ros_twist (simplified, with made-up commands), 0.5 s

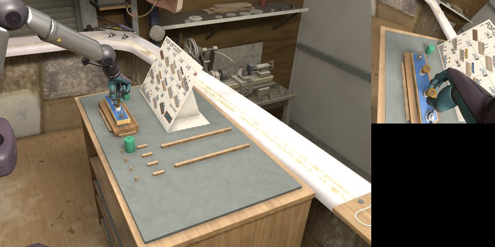R 556 146 119, -13 -13 -98, 68 71 -18, 18, tips 14 29 124, 24 61 125, 6 63 125, -9 41 57, -21 40 52. Base. Camera 266 -1140 792, 36 77 -52, 91 -42 0

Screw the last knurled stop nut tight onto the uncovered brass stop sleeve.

twist: {linear: {x: 0.002, y: 0.000, z: -0.001}, angular: {x: 0.01, y: -0.01, z: -1.42}}
gripper: {position: 0.003}
thumb: {thumb_x: 0.000, thumb_y: 0.000, thumb_z: 0.000}
index: {index_x: 0.000, index_y: 0.000, index_z: 0.000}
middle: {middle_x: 0.000, middle_y: 0.000, middle_z: 0.000}
ring: {ring_x: -0.002, ring_y: 0.001, ring_z: -0.001}
little: {little_x: -0.001, little_y: 0.004, little_z: -0.005}
cmd_vel: {linear: {x: 0.000, y: 0.000}, angular: {z: 0.000}}
